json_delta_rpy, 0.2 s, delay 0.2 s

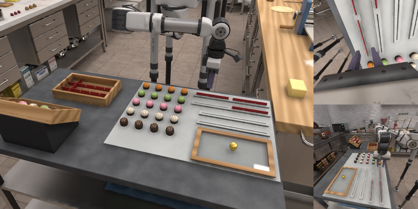R 522 258 85, 0 -2 -100, 100 7 0, 32. Base. Camera 1404 371 603, -75 -30 -59, -37 93 0

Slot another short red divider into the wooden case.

{"arm": {"position": {"x": -0.1, "y": 1.0, "z": -1.8}}}
